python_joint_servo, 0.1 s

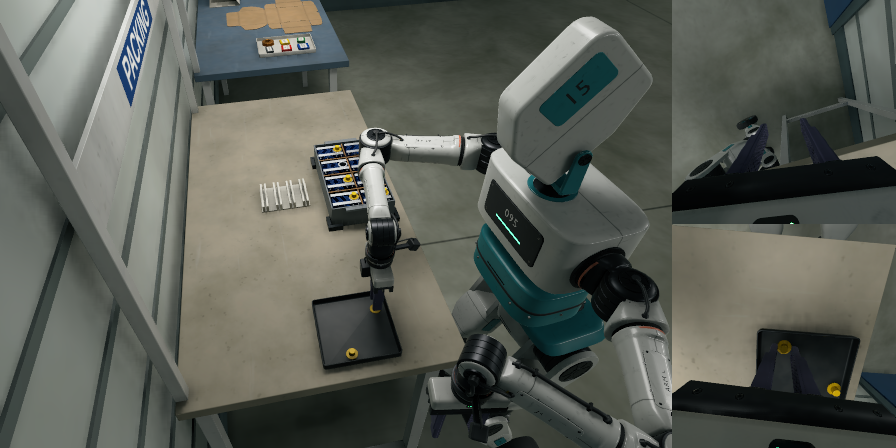R joints 91 26 -94 103 -90 86 86, 424 -72 47, 0 0 -100, 16 99 0, 24. L joints 88 65 -72 111 95 -105 -58, 412 318 145, 0 0 -100, 97 -25 0, 60. Torso joints 319. Base. Camera 714 596 1038, -19 -69 -70, -96 28 -1
right.servo_j([1.585, 0.454, -1.643, 1.801, -1.575, 1.505, 1.508])
right.gripper.move(0.024)
left.servo_j([1.537, 1.134, -1.264, 1.938, 1.657, -1.834, -1.014])
left.gripper.move(0.060)
torso.move(0.319)
base.move(0.000, 0.000, 0.000)

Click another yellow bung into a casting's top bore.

right.servo_j([1.553, 0.452, -1.665, 1.797, -1.611, 1.476, 1.508])
